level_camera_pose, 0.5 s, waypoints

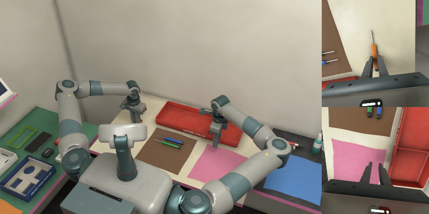R 228 1256 1183, -1 100 0, 44 0 90, 25. L -195 1313 1397, 0 100 0, -88 0 48, 17. Base. Camera 1329, -3 65 76, 100 4 0
R557814546499600500544500590025 L451828599500600500412500548017 B500500500

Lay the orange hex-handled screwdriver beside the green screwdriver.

L453816598499600500415500552000
